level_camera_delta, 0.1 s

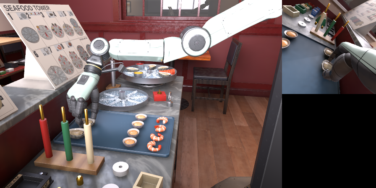R -192 373 711, -1 100 -1, -47 -2 -88, 26, tips 19 24 148, 20 87 150, 8 51 86, -13 49 76. Base. Camera 404, 0 36 93, 100 0 0

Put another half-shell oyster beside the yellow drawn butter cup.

R500500500500500500485t500506499i501494499m500500496r500500498 B500500500
